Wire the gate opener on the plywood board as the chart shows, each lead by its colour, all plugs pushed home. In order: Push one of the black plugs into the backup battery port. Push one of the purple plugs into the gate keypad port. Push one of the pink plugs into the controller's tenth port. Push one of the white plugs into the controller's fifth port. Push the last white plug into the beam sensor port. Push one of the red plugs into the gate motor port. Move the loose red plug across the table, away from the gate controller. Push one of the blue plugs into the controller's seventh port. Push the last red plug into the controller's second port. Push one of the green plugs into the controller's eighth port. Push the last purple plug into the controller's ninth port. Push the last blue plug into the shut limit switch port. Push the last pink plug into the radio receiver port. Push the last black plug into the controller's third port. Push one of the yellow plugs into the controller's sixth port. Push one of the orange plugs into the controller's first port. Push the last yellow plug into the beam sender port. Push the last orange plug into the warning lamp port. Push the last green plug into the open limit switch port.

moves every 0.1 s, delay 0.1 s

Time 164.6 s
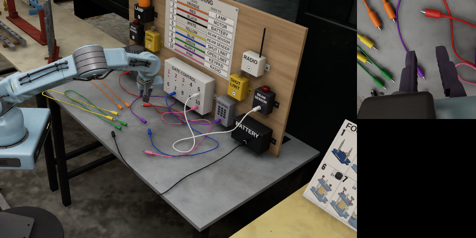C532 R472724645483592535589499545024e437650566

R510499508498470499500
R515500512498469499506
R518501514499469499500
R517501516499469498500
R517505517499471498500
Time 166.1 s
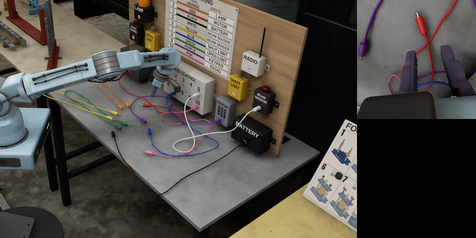C532 R484732657467594507521500598027e444668597

R487527502502505508500
R487526502501504507500
R490521502501502503500
R493515501
R497509500
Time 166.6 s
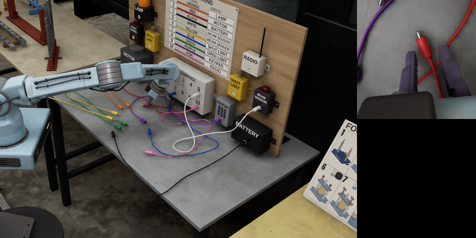C532 R478745658458590512527500596027e447676594

hold
R499502500
hold
R499502500500500501473
hold
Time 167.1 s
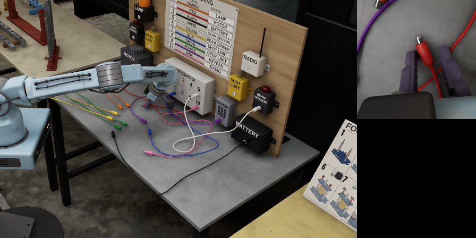C532 R477746658459590512527499596027e447676594

hold
R500502499
hold
hold
hold
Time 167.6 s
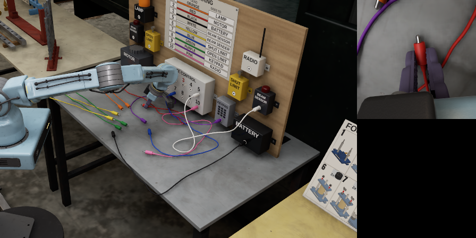C532 R477746658458590513527499596012e447676594

hold
R501493499
R502484499499501500500
R504472500499509500500
R506467500500517500500e497482485
R506471500500524500500e498484479
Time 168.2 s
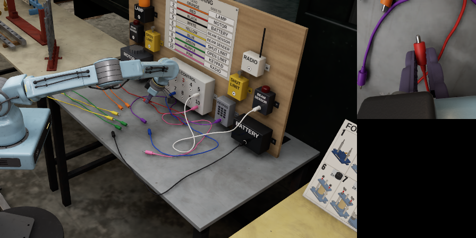C532 R479735658460590517540500592012e446670591

R505478501500528500500e497484476
R505481501500530500500e497484476
R505481501500530500500
R506481501500530499500
R506482500500529499500
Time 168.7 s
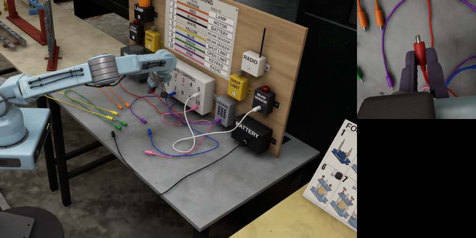C532 R482724658475590536582500557012e443661579

R507481499500530500500
R507482499500530500500
R508482499500530500500
R509482498500530500500
R510483497500530500500
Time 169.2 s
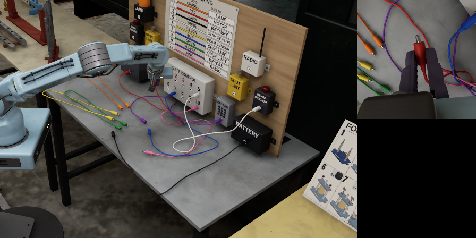C532 R486714658499590544600500503012e437647575

R511485496500529500500e487477503
R515490495499529500500e488481507
R518495494499530500500
R520498497500530500500
R521501500500529499500
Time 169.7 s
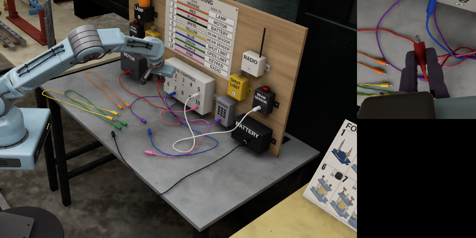C532 R495709655522590538586500449012e430636580

R522504505499528499500
R522505509499524500500
R519505511500514500500
R515505509500506500500
R508502505
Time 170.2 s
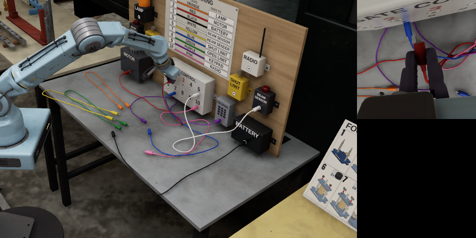C532 R505711659534590528564500423012e431638594

hold
R500500500
hold
hold
R498502503
R496505506
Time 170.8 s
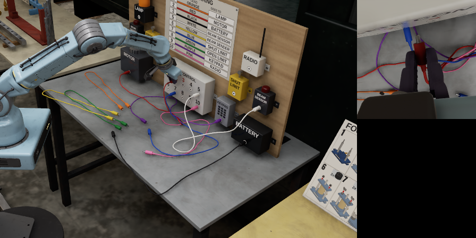C532 R506712660534590528564500423012e431639595

R494508510
R493510512500500499500
R495509512
R498506509
R501503507
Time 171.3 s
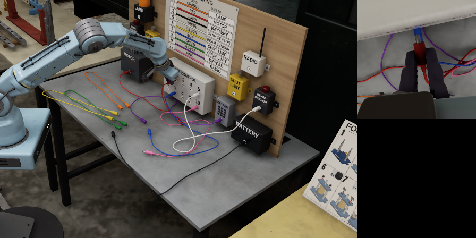C532 R503716666535589528564500423012e431640599

R504501505
R505500504
R505500504
R506500505
R507500505
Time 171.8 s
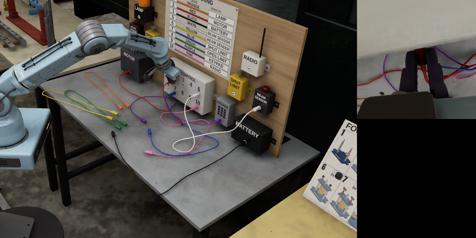C532 R505717668534590528564500423012e432643601

R508500506
R509500506
R504500502
R501500500
R500500499
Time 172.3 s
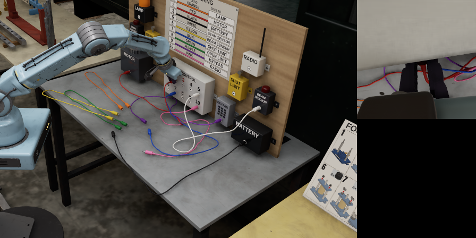C532 R506717668534590528564500423012e433643602

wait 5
R501499499
hold
hold
R501499499500500500512
hold
hold
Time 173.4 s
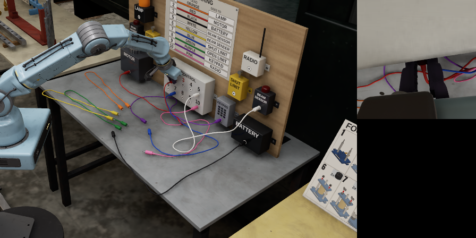C532 R506717668534590528564500423017e433643601

hold
R498496497
R494491494
R484487488500503500500
R471487481500507500500e479466486
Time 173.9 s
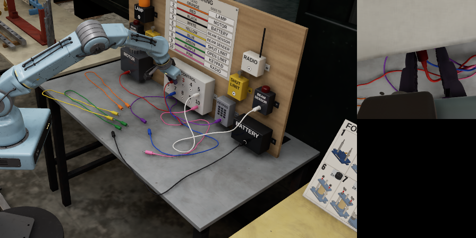C532 R504714666534590528563500423024e430638599

R465491475499514501500e472462492
R466500473498522502500e469465505
R467507476498527502500
R468508475499529503500
R468508474499529503500
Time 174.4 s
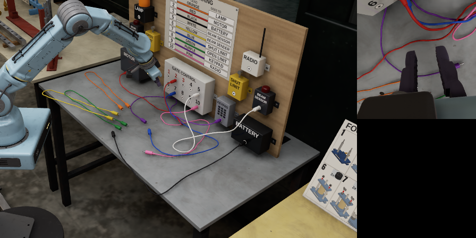C532 R485713654540591513532500405024e414620602

R468510475499529503500
R467511476499529503500
R468511476499528503500
R468512475500529503500
R469512476500529503500
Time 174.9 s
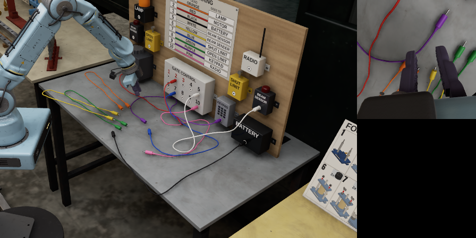C532 R467719640536593492477501403024e402614611

R470515476500526503500
R471519475500523502500
R478518479500517501500
R488516487500508501500e504504502
R496512493500502501500
